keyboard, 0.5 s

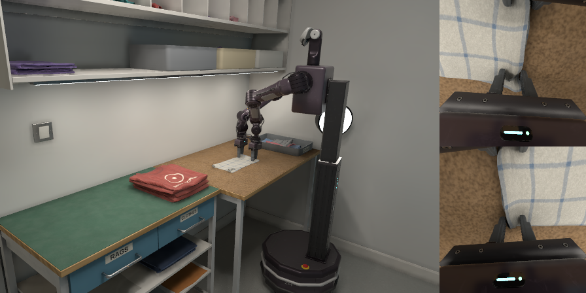R 170 704 2227, -2 100 -3, -57 -4 -82, 27. L 263 704 2158, -3 100 -4, 57 4 82, 29. Base. Camera 1517, 1 28 96, 100 -3 0

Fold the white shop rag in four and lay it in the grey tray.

R> a3 s4 k1 j1 x10 L> a4 s4 k1 j1 x12
